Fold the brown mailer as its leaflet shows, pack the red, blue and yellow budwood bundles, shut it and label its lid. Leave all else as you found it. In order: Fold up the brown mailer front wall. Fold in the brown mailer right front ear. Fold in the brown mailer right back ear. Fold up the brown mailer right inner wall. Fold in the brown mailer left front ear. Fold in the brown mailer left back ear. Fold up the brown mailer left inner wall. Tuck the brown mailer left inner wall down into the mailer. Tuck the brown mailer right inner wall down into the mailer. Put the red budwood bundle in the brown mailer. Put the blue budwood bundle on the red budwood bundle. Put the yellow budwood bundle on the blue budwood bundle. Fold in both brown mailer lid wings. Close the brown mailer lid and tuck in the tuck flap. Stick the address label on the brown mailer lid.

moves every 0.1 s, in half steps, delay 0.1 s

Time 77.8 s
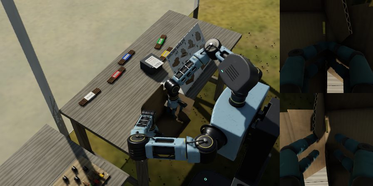C548 R534863530512599491440500420030t519477631i519523631m481523631r481477631e587770566 L498866484506600496439500421000t519506628i519496628m481494630r481507630e485775419

R501498498
R506500505
R508500506 Li500526482
R506500505 Lt500485492i500523486m500528482r500472482
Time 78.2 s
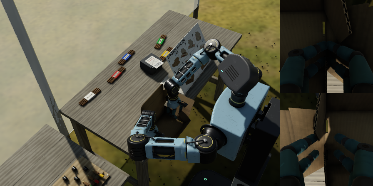C548 R535863531512599491441500419030t519477631i519523631m481523631r481477631e587770566 L498866484506600496439500421000t519506628i519496628m481494630r481507630e485775419

Lt500491496i500514492m500520489r500480489
Lt500498499i500505498m500511495r500489495
Lt500503501i500497501m500504498r500496498
hold
Rt500505500i500495500m500494500r500505500 Lm500504498r500495498
